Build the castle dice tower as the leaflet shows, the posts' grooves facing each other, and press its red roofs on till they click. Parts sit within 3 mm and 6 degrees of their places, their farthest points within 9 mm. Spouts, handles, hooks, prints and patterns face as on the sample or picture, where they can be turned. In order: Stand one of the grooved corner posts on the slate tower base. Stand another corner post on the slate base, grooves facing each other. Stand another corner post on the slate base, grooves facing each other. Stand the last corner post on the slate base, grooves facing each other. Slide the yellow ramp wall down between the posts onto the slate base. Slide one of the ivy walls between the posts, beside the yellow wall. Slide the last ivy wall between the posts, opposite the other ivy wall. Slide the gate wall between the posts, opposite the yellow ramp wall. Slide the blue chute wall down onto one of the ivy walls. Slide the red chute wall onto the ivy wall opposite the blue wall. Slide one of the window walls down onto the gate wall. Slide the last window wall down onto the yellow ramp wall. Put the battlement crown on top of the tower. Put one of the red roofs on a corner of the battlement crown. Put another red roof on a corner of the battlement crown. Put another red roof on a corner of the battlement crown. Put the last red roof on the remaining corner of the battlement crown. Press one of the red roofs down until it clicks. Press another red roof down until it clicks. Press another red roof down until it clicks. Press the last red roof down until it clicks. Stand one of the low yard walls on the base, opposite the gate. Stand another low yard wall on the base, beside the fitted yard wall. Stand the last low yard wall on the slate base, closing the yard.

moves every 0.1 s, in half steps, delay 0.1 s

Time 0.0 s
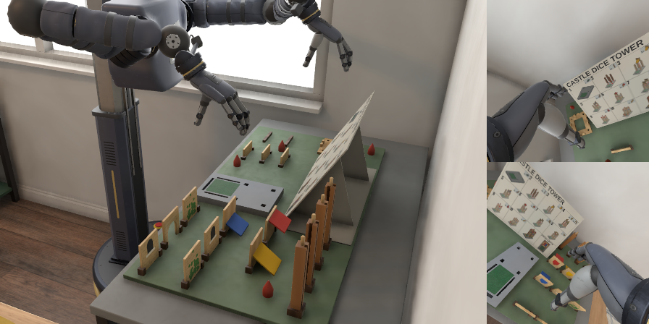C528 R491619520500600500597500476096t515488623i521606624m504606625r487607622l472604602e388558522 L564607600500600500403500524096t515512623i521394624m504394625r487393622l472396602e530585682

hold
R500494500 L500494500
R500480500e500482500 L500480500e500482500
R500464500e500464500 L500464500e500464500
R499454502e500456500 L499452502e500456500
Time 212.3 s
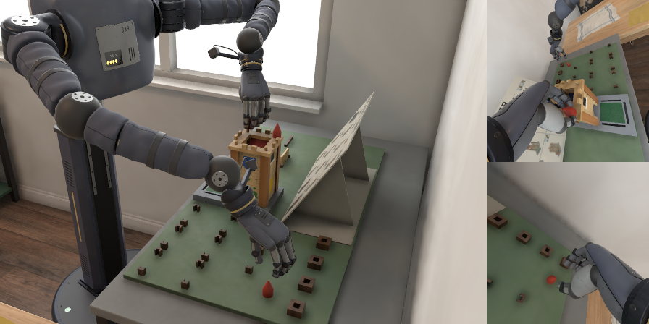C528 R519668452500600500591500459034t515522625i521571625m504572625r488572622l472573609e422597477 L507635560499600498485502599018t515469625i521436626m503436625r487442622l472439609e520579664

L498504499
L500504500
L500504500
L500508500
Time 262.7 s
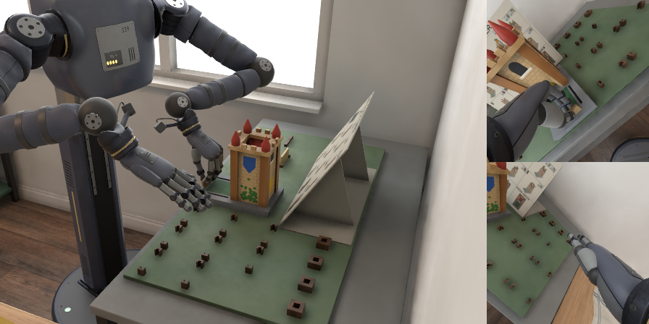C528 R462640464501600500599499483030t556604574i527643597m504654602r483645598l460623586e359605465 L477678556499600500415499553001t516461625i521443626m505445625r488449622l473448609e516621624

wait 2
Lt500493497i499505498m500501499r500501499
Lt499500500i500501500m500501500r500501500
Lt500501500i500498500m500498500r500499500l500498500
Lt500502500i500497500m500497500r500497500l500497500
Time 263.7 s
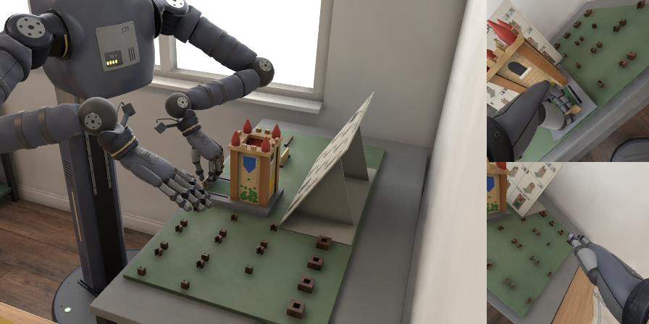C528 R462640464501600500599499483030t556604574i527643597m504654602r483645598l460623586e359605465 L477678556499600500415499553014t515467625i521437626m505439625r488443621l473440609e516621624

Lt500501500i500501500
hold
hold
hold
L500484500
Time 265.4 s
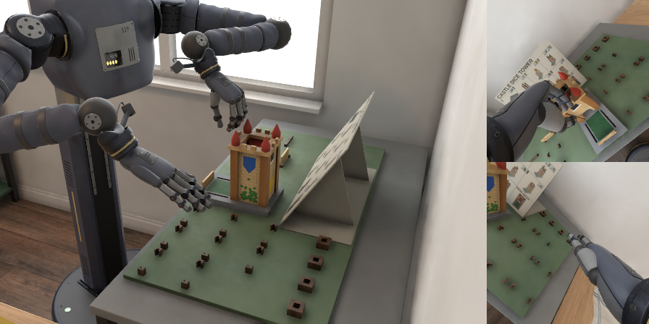C528 R462640464501600500599499483030t556604574i527643597m504654602r483645598l460623586e359605465 L497631552501600504415499553017t515469625i521438626m505438625r488437621l473435609e528587627

L600476505506500496500e503474560
L600480517506500494500
L593488532506500494500
L574518549504500495500
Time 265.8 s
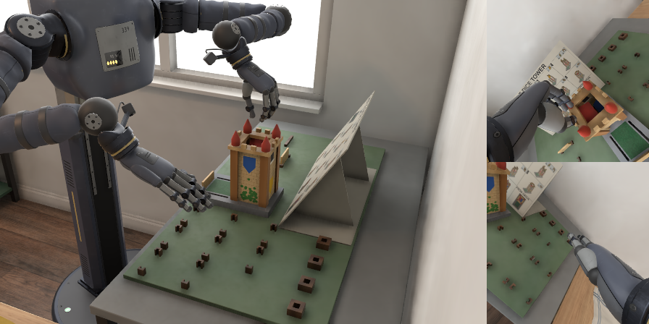C528 R462640464501600500599499483030t556604574i527643597m504654602r483645598l460623586e359605465 L521626556504599509415499553017t515469625i521438626m505438625r488437621l473435609e527582640

L556550559504498495500
L540568562504498495500
L530576561503500497500
L523580561505500498500
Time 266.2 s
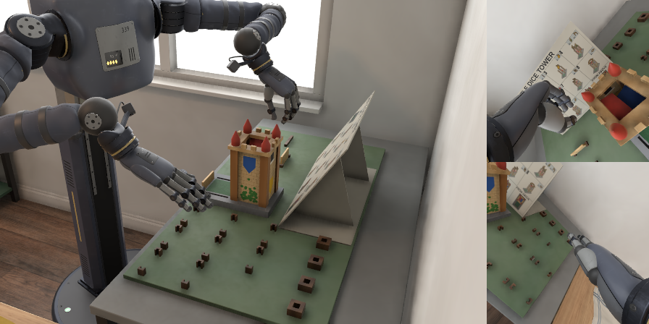C528 R462640464501600500599499483030t556604574i527643597m504654602r483645598l460623586e359605465 L531637568507599512415500552017t515469625i521438626m505438625r488437621l473435609e523586656

L521580562505500498500
L518578565503500497500
L514576570503500497500
L509574573503500497500
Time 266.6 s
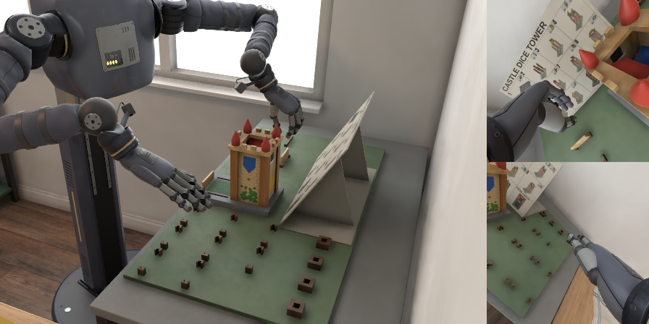C528 R462640464501600500599499483030t556604574i527643597m504654602r483645598l460623586e359605465 L535657584509598516415499553017t515469625i521438626m505438625r488437621l473435609e517589668

L505570572503498497500
L503566565
L501560551503500499500
L500548532
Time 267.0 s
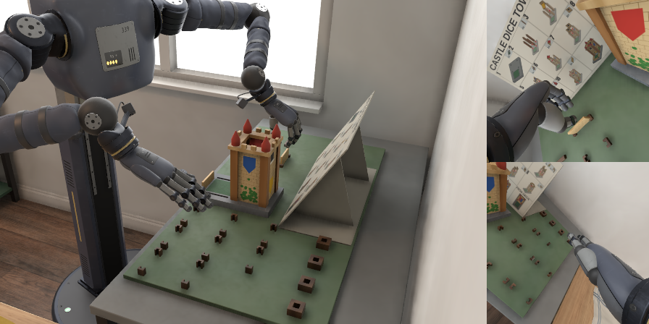C528 R462640464501600500599499483030t556604574i527643597m504654602r483645598l460623586e359605465 L536670597510598517415500552017t515469625i521438626m505438625r488437621l473435609e512590676

L502532513501500498500
L501516503
L500504500
hold
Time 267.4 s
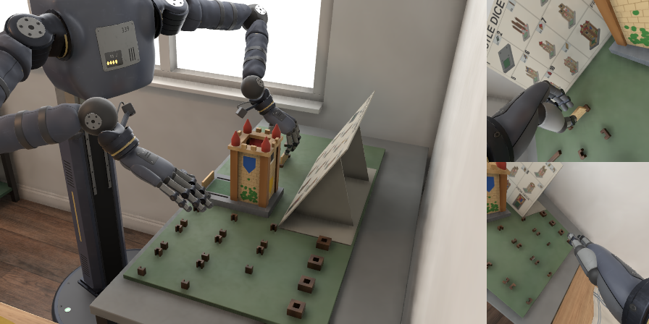C528 R462640464501600500599499483030t556604574i527643597m504654602r483645598l460623586e359605465 L536676600511598518415500552017t515469625i521438626m505438625r488437621l473435609e511591676

hold
hold
L500512500
L500526500
L498530499
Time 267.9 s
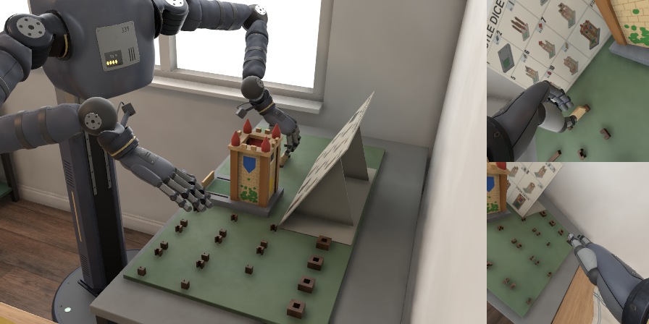C528 R462640464501600500599499483030t556604574i527643597m504654602r483645598l460623586e359605465 L536678600511598518415500552017t515469625i521438626m505438625r488437621l473435609e512592676

L498524499
L499514502
hold
hold
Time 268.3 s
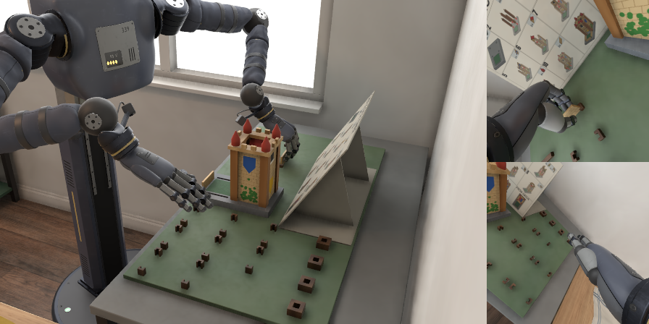C528 R462640464501600500599499483030t556604574i527643597m504654602r483645598l460623586e359605465 L536683600511598518415500552017t515469625i521438626m505438625r488437621l473435609e512594675

Lt500493500i500505500m499504500r500504500l500505500
Li500506500m499505500r500505500
Lt500493500i500507500m500505500r500505500l500505500
Lt500493500i500507500m500505500r500505500l500506500
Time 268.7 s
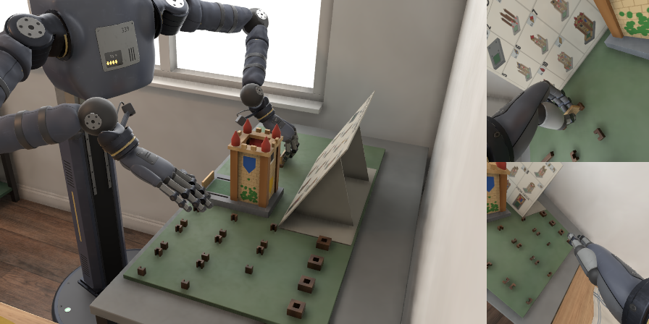C528 R462640464501600500599499483030t556604574i527643597m504654602r483645598l460623586e359605465 L536683600511598518415500552005t515463625i521443626m504443625r488443622l472440609e512594675

Lt500498499i500502499m500505500r500505500
Lm500505500r500505500l500506500
Lt500492498i499507498m500500499r500507500l500507500
Lt500486496i499510498m500500499
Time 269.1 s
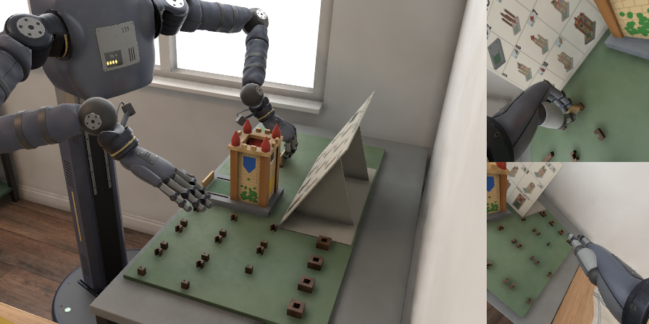C528 R462640464501600500599499483030t556604574i527643597m504654602r483645598l460623586e359605465 L536683600511598518415500552003t515462625i521444627m504446625r487450622l472449610e512594675

Lt501481494i499512497m500502498
Li499512495r501503499
Lr501504498
hold
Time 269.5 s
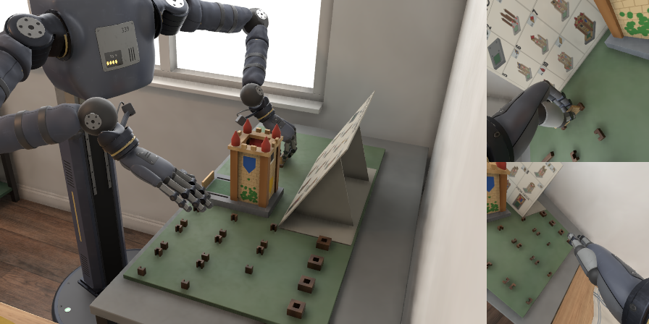C528 R462640464501600500599499483030t556604574i527643597m504654602r483645598l460623586e359605465 L536683600511598518415500552001t515461625i521444626m504446625r488450622l472451609e512594675

Li499512496
hold
hold
L500482500
L499464497
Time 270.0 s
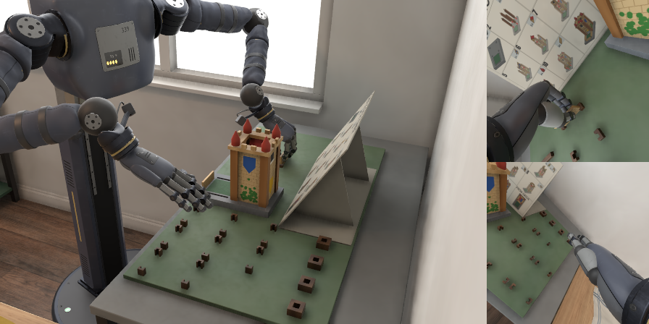C528 R462640464501600500599499483030t556604574i527643597m504654602r483645598l460623586e359605465 L536682600511598518415500552001t515461625i521444627m504446625r488450622l472451609e512593675

L492444491500508500500
L485430482500518500500
L478434471500526500500
L473446463500534500500
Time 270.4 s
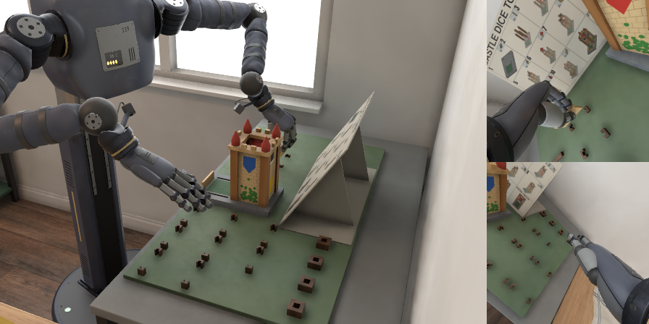C528 R462640464501600500599499483030t556604574i527643597m504654602r483645598l460623586e359605465 L534669597513598517420500560001t515461625i521444627m504446625r488450622l472451609e510589679

L471454462499538502500e500482500
L469456462499538502500
L467456466500536500500
L466456469500536500500
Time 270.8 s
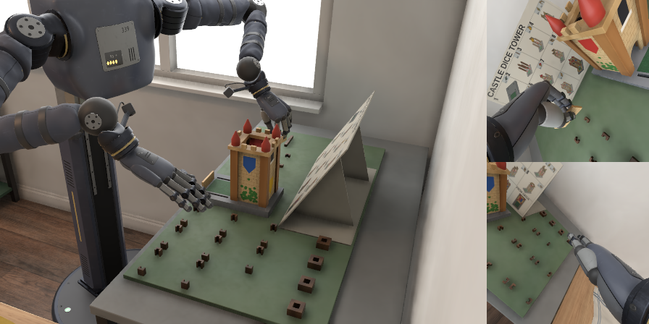C528 R462640464501600500599499483030t556604574i527643597m504654602r483645598l460623586e359605465 L527659589517598513440500580001t515461625i521444627m504446625r488450622l472451609e510585679

L464454469500538500500
L464456471500538500500
L463456472499536502500
L463456472499536502500
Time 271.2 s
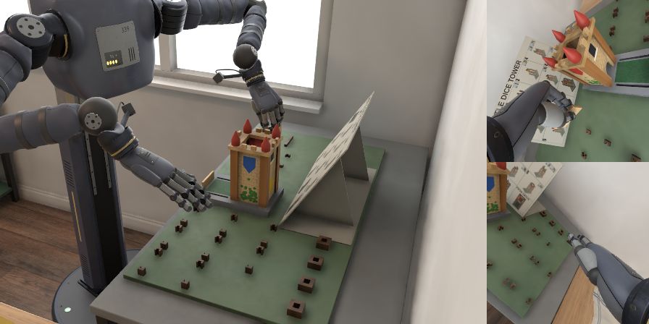C528 R462640464501600500599499483030t556604574i527643597m504654602r483645598l460623586e359605465 L518647581520598507468500595001t515461625i521444627m504446625r488450622l472451609e511583679

L462456474500538500500
L462456476500538500500
L458456479500536500500
L458454479500536500500
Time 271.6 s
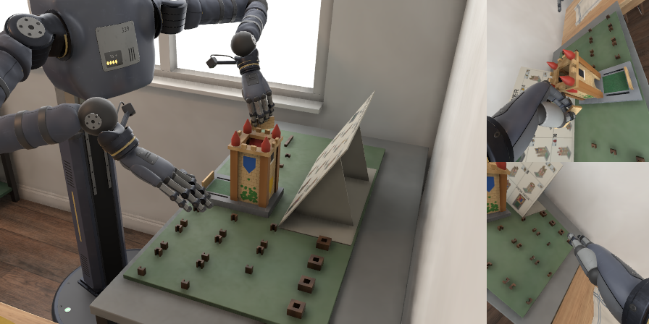C528 R462640464501600500599499483030t556604574i527643597m504654602r483645598l460623586e359605465 L511639576521598502493500600001t515461625i521444627m504446625r488450622l472451609e512582678

L458456481499538502500
L455456483499538502500t500483494m501501500
L455456484500536500500
L455458484500536500500
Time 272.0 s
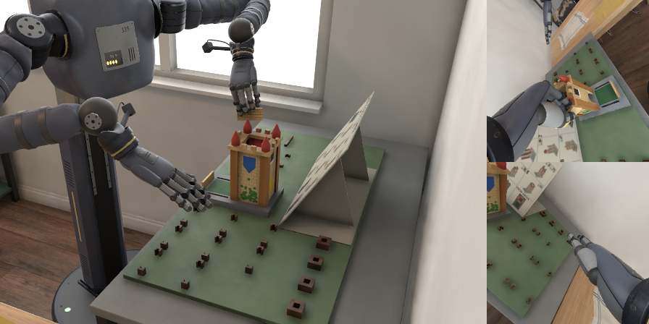C528 R462640464501600500599499483030t556604574i527643597m504654602r483645598l460623586e359605465 L500628571521598495525500597001t515461625i521444627m504446625r488450622l472451609e514580674

L454464486500538500500e517486474
L458478488500536500500e516486472
L467512491499526502500
L478546497501516503500
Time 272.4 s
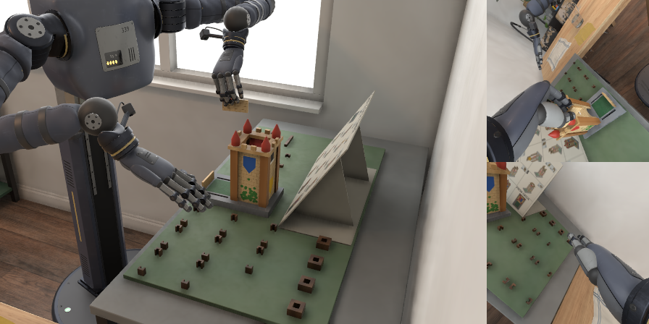C528 R462640464501600500599499483030t556604574i527643597m504654602r483645598l460623586e359605465 L491624568519598490549500587001t515461625i521444627m504446625r488450622l472451609e518578669

L489566501500508500500
L498574499
L500574500
L500574500
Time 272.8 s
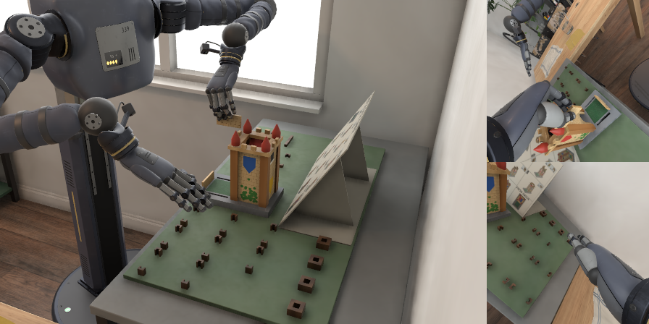C528 R462640464501600500599499483030t556604574i527643597m504654602r483645598l460623586e359605465 L490638567518598489552500585001t515461625i521444627m504446625r488450622l472451609e518584668

L500574500
L499574502
L499574502
L500574500
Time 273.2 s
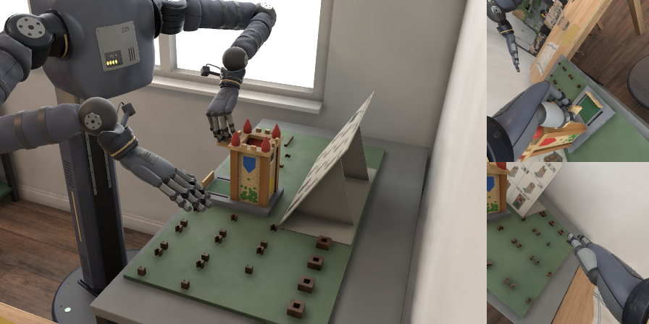C528 R462640464501600500599499483030t556604574i527643597m504654602r483645598l460623586e359605465 L489654568518598489552500586001t515461625i521444627m504446625r488450622l472451609e518590666

L500572500500500500500
L500568500r501504498e503522486
L500554500
L500536500
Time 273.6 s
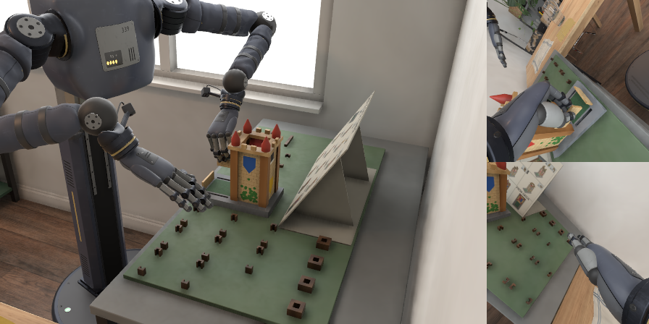C528 R462640464501600500599499483030t556604574i527643597m504654602r483645598l460623586e359605465 L490670568518598489552500585001t515461625i521444627m504446625r488451622l472451609e518596663

L499518502
hold
hold
hold
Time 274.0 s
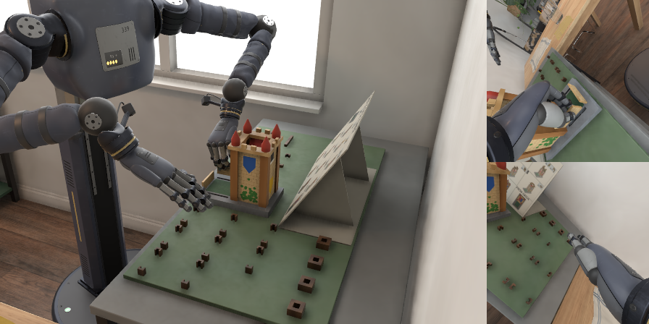C528 R462640464501600500599499483030t556604574i527643597m504654602r483645598l460623586e359605465 L489673568518598489552500585001t515461625i521444627m504446625r488451622l472451609e518597663

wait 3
L499506497506502500500
L499512496511504498500
L499514496510502497500
L499512497507500498500
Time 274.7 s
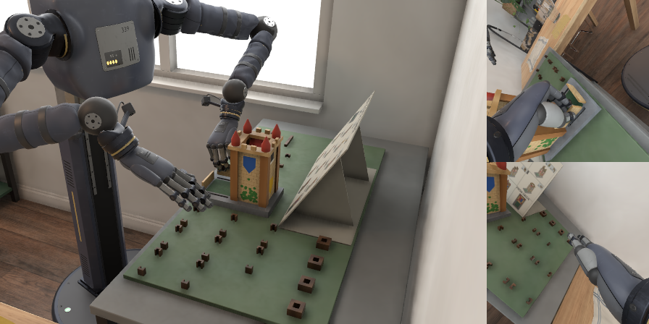C528 R462640464501600500599499483030t556604574i527643597m504654602r483645598l460623586e359605465 L489676567519598495553494584001t515461625i521444627m504446625r488451622l472451609e520598659

L500510500
hold
L499504502
L498504499
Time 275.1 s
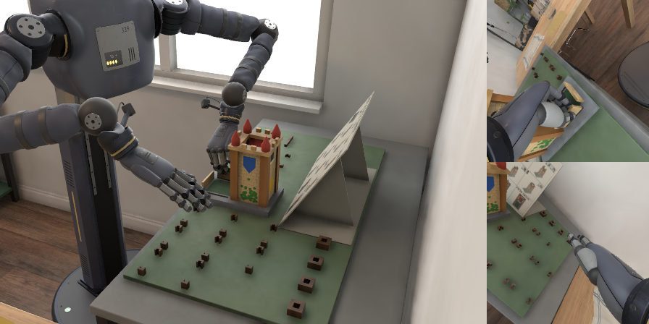C528 R462640464501600500599499483030t556604574i527643597m504654602r483645598l460623586e359605465 L489677567519598496553493584001t515461625i521444627m504446625r488451622l472451609e520599658

L498506499
L500506500
L500508500
L500510500
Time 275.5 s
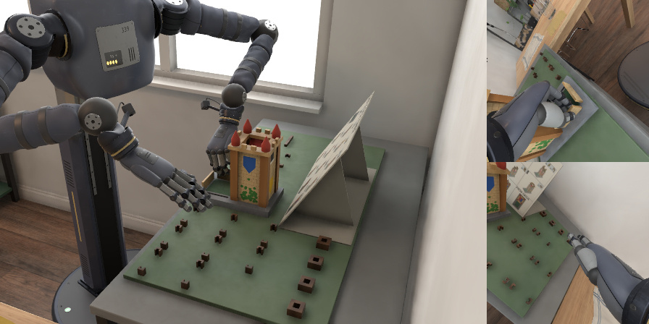C528 R462640464501600500599499483030t556604574i527643597m504654602r483645598l460623586e359605465 L489678567519598496553493584001t515461625i521444627m504446625r488451622l472451609e520600657

hold
hold
hold
Lt500491497i500506498m500501500r500502499
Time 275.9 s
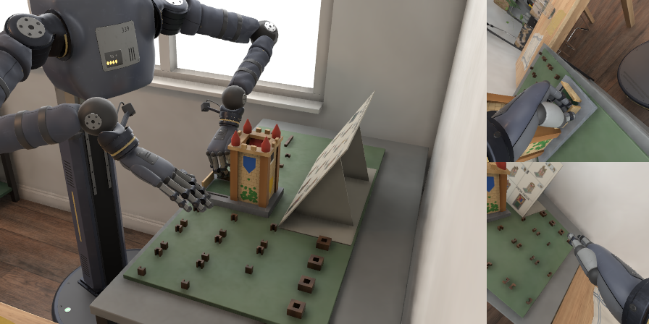C528 R462640464501600500599499483030t556604574i527643597m504654602r483645598l460623586e359605465 L489679567519598496553493584001t515461625i521444627m504446625r488451622l472451609e520600657

Lt500499500i500500501m500501500r500501500
Lt500501500i500498500m500498500r500498500l500498500
Lt500502500i500497500m500497500r500497500l500497500
Lt500503500i500495500m500495500r500496500l500496500
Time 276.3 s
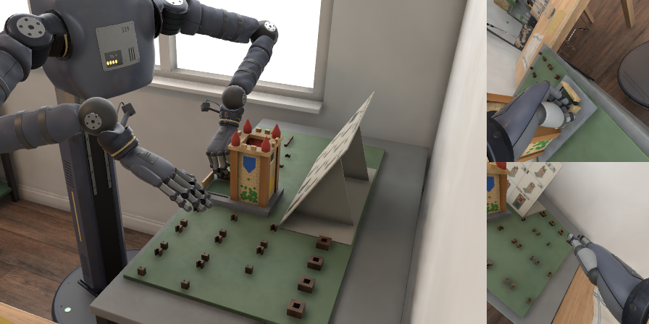C528 R462640464501600500599499483030t556604574i527643597m504654602r483645598l460623586e359605465 L489679567519598496553493584005t516464626i521442627m504444625r488449622l472449609e520600657

Lt500507499i500493499m500492500r501493499l500488500
Li500496499m500495500r500493499l500490500
Lt499503499r500492500l500494500
Li500501499l500495500
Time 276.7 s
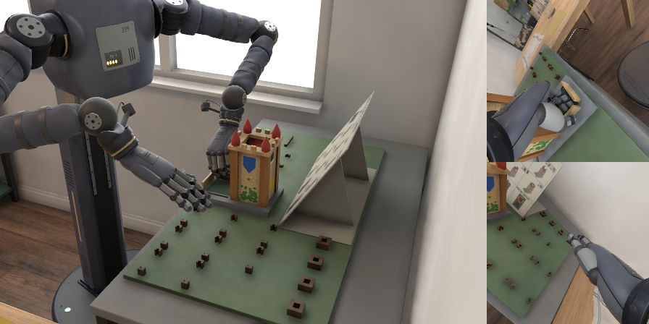C528 R462640464501600500599499483030t556604574i527643597m504654602r483645598l460623586e359605465 L489679567519598496553493584017t515470625i521436626m504438625r488441621l472438609e520600657

hold
hold
Lr500499500
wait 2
L500484500
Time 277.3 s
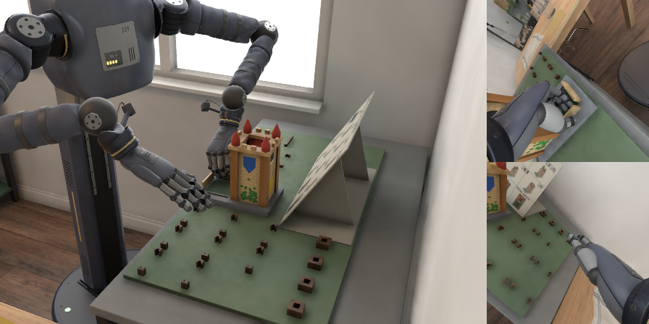C528 R462640464501600500599499483030t556604574i527643597m504654602r483645598l460623586e359605465 L489679567519598496553493584017t515469624i521438625m504438625r488437622l472435609e520600657

L500464500
L500446500
L499434502
L500428500
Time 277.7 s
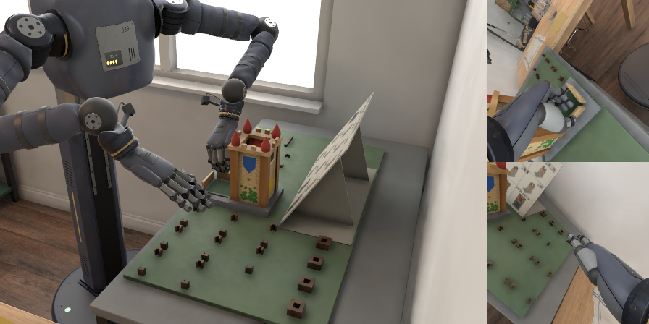C528 R462640464501600500599499483030t556604574i527643597m504654602r483645598l460623586e359605465 L489670567519598496553493584017t515469624i521438625m504438625r488437622l472435609e520595660

L500428500
L500428500
L500426500
L500426500e502466505
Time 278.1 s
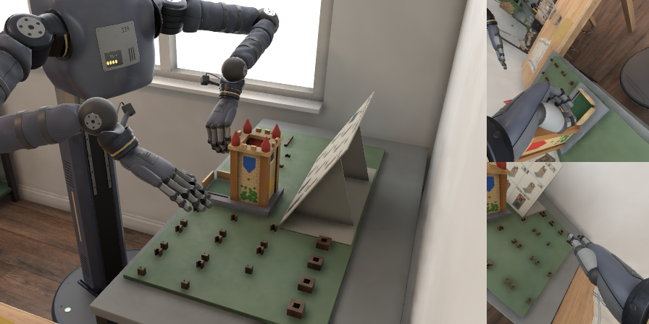C528 R462640464501600500599499483030t556604574i527643597m504654602r483645598l460623586e359605465 L489654567519598496553493584017t515469624i521438625m504438625r488437622l472435609e520589662

L501432503500504500500e501466509
L507454517500516500500
L514478534500526500500
L517500542497532501500
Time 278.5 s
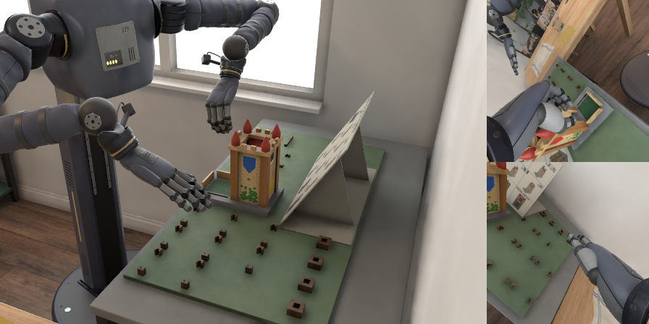C528 R462640463501600500599499483030t556604574i527643597m504654602r483645598l460623586e359605465 L490642570519598494560493580017t515469624i521438625m504438625r488437622l472435609e518583667

L519516544497536501500
L519526544499538502500
L519528543499538502500
L519528543499536502500
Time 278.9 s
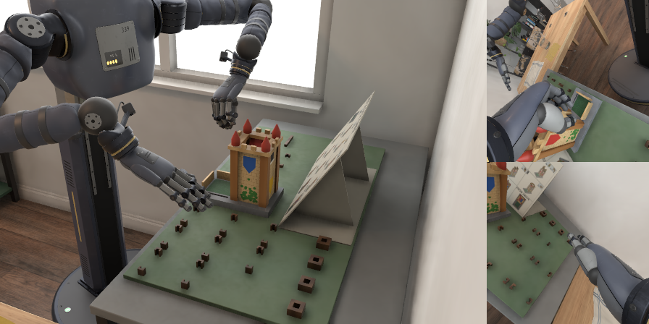C528 R462640464501600500599499483030t556604574i527643597m504654602r483645598l460623586e359605465 L495646581515598487581495558017t515469624i521438625m504438625r488437622l472435609e513583675

L519528544500536500500
L519528544500538500500
L519528544497538501500
L519528543497536501500
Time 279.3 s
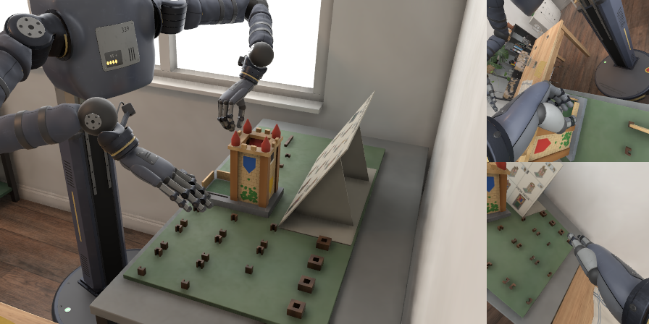C528 R462640464501600500599499483030t556604574i527643597m504654602r483645598l460623586e359605465 L498652590510598482594496533017t515469624i521438625m504438625r488437622l472435609e511583679

L519528543500536500500
L519528543500538500500
L519528543499536502500
L519528544501536503500
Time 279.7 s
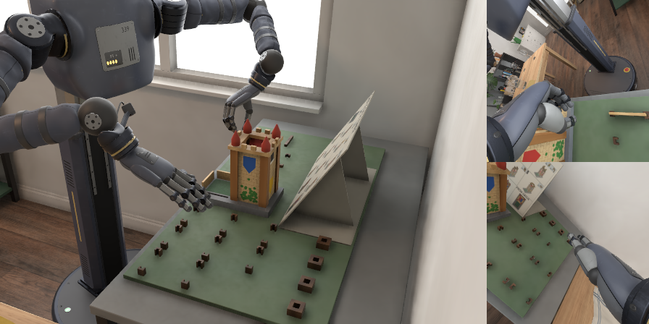C528 R462640464501600500599499483030t556604574i527643597m504654602r483645598l460623586e359605465 L502658599505598480600497509017t515469624i521438625m504438625r488437622l472435609e510584679

L519528544502536501500
L519528543500536500500
L519528543499536502500
L519528543499536502500
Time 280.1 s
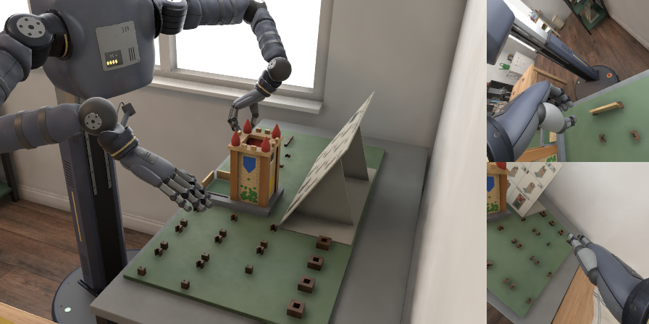C528 R462640464501600500599499483030t556604574i527643597m504654602r483645598l460623586e359605465 L506664609498598479598498481017t515469624i521438625m504438625r488437622l472435609e511585678

L520530541500536500500
L518536540502536501500e508506488
L516538539502534501500e509506486
L512534525502522501500e508504488
